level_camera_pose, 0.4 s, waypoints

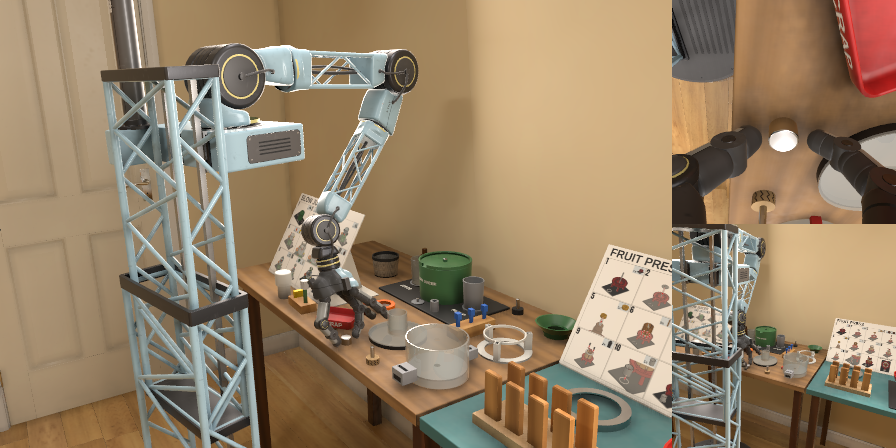R -8 681 1463, 19 97 -17, 78 -4 62, 40, tips 0 -32 175, 30 121 160, 0 31 178, -30 125 157. Camera 707, -1 25 97, 100 5 0
R498670616519597483578496562040t500500500i500500500m500500500r500500500

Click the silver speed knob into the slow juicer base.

R498671616519597484578495562033t500504500i500505496m500495500
